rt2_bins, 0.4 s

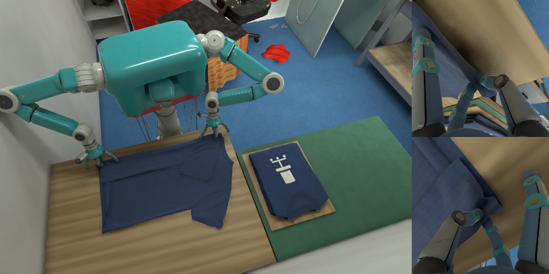R 186 -405 43, 33 -3 -94, -94 11 -33, 0, tips 0 -4 123, 75 0 122, 0 8 123, -75 0 122. L 258 196 44, 33 -5 -94, -93 12 -33, 0, tips 0 2 123, 83 0 119, 0 -11 123, -75 0 122. Base. Camera 834 -116 1132, -46 20 -86, 41 91 0

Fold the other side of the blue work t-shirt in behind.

0 116 131 116 127 118 128 255 128 128 128 128 128 128 128 128 128 128 128 128 115 129 116 129 129 128 255 128 128 128 128 128 128 128 128 128 128 128 128 128 128 128
